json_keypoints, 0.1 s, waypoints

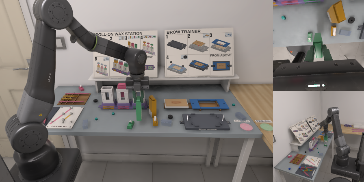R 364 -391 1012, 0 0 -100, 1 -100 0, 25. Base. Camera -442 -462 1504, 87 8 -48, 7 -100 -5
{"arm": {"points": [364.5, -391.2, 1131.9, 364.2, -368.7, 1011.8, 364.7, -413.9, 1011.9]}, "base": [0.0, 0.0, 0.000]}

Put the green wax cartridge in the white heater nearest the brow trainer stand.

{"arm": {"points": [374.8, -390.6, 1153.2, 376.1, -380.6, 1033.2, 373.1, -400.5, 1033.2]}, "base": [0.3, 0.6, 0.000]}
